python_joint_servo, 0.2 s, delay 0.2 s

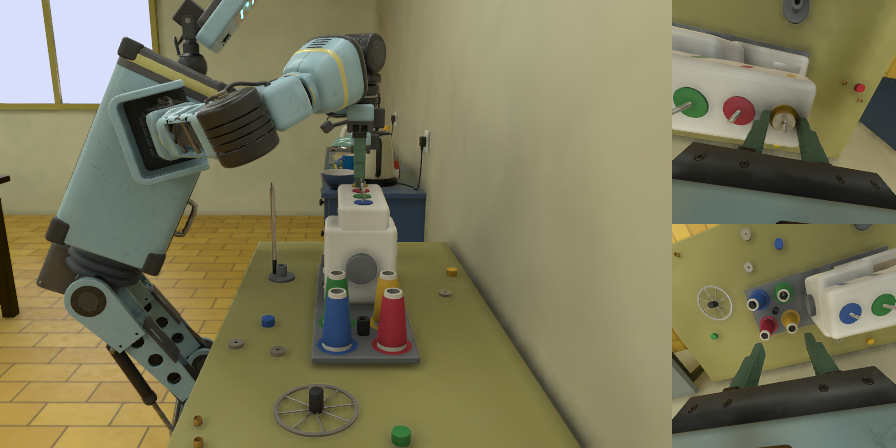R joints 130 75 -80 114 -77 110 -122, 404 -402 344, 0 0 -100, 29 96 0, 56. L joints 124 -6 -91 68 -82 92 -122, 498 -102 261, 0 0 -100, 28 96 0, 38. Torso joints 416. Base. Camera 106 -1376 517, 24 93 -27, 97 -25 0
right.servo_j([2.265, 1.317, -1.398, 1.983, -1.342, 1.920, -2.134])
right.gripper.move(0.056)
left.servo_j([2.169, -0.113, -1.587, 1.179, -1.423, 1.599, -2.135])
left.gripper.move(0.038)
torso.move(0.416)
base.move(0.000, 0.000, 0.000)

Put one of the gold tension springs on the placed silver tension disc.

left.servo_j([2.176, -0.112, -1.581, 1.178, -1.419, 1.605, -2.136])
left.gripper.move(0.040)
